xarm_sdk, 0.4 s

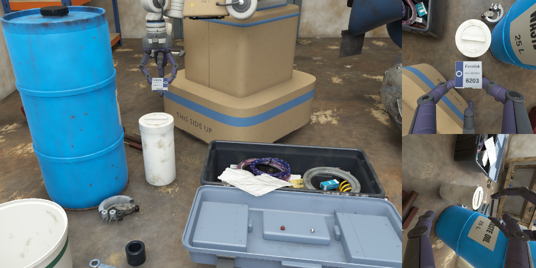R 385 -11 280, 54 64 -54, 30 45 84, 126, tips 0 -75 146, 0 74 147. L 434 54 310, 7 8 -99, 80 -60 0, 42, tips 0 29 145, 0 -30 146. Camera 1055 946 684, -59 -66 -47, -74 67 -2
right.set_servo_cartesian([385.3, -10.8, 279.6, 122.6, 2.7, 141.5])
right.set_gripper_position(850)
right.move_thumb(0.0, -74.6, 146.0)
right.move_index(0.0, 73.8, 146.7)
left.set_servo_cartesian([433.6, 53.8, 310.1, 179.8, -6.1, 53.3])
left.set_gripper_position(286)
left.move_thumb(0.0, 28.9, 145.4)
left.move_index(0.0, -30.1, 146.3)

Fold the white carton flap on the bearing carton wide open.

right.set_servo_cartesian([398.3, 3.2, 253.2, 108.0, 2.7, 141.8])
right.move_thumb(0.0, -74.4, 146.1)
right.move_index(0.0, 73.1, 147.2)
left.set_servo_cartesian([433.6, 53.9, 310.2, 179.8, -6.1, 53.3])
left.set_gripper_position(189)
left.move_thumb(0.0, 2.7, 136.1)
left.move_index(0.0, 10.9, 128.3)
